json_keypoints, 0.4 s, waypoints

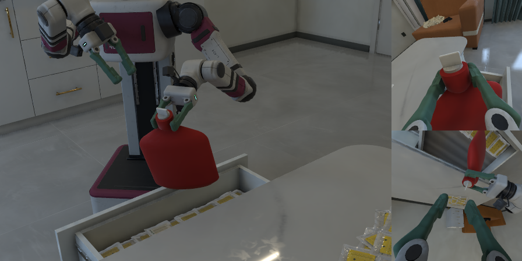R 543 112 804, 14 55 -82, -87 46 17, 36. L 519 204 661, 88 -26 -39, -29 -96 -2, 42. Camera 1640 479 1151, -90 -16 -41, -15 99 -5
{"right": {"points": [526.2, 45.9, 902.5, 567.1, 99.2, 799.1, 518.4, 125.1, 808.4]}, "left": {"points": [412.6, 235.8, 707.1, 509.7, 174.8, 660.3, 527.7, 233.8, 661.2]}}

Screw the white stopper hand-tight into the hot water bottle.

{"right": {"points": [526.0, 46.1, 902.7, 566.8, 99.2, 799.3, 518.1, 125.1, 808.5]}, "left": {"points": [392.2, 254.8, 682.4, 490.6, 209.6, 624.3, 491.0, 260.2, 609.6]}}
